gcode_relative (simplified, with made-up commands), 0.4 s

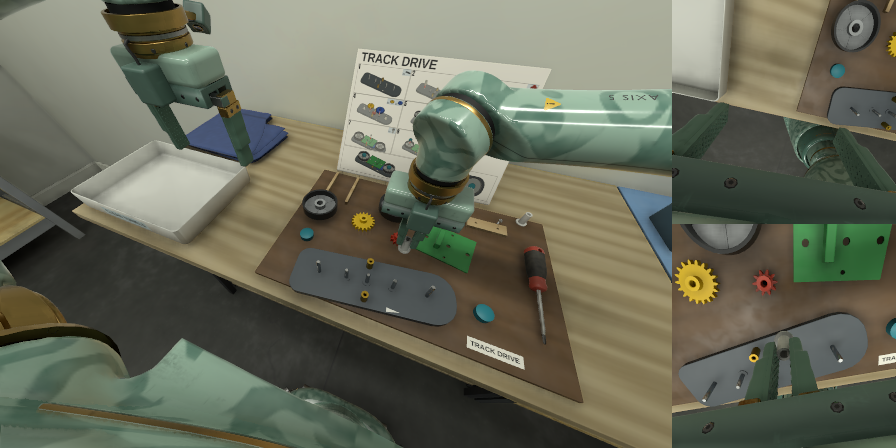R 434 -8 101, 1 1 -100, 0 -100 -1, 13. L 388 310 237, 0 0 -100, 0 -100 0, 110. Base. Camera 176 28 425, 59 23 -78, 36 -93 0

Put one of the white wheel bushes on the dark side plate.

T1 G91 G1 X-41.0 Y-51.5 Z-3.5 A0.0 B0.0 C0.0 S0.0
